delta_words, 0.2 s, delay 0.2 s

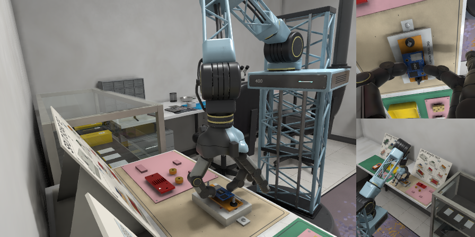R 91 319 495, 0 100 0, 95 0 32, 31, tips 0 -29 158, 30 108 169, 0 25 160, -30 108 170. Camera 357, -1 24 97, 100 6 0

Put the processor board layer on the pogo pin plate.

R left 1 down 6 away 2 ccw 1 tipright 1 close 15t500502499i500501499m500498499r500500500
